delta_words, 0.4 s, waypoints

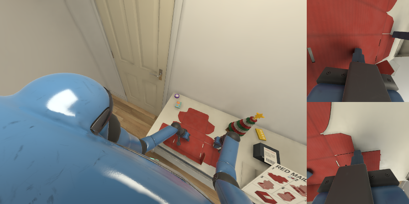R 509 887 208, 0 100 0, 88 0 -48, 0. L 295 895 265, 58 80 -16, 65 -57 -50, 0. Base. Camera 912, 0 80 60, 100 0 0

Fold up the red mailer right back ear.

R right 25 down 1 away 22 tipaway 0 L left 5 down 11 near 4 tipleft 1 B500500500
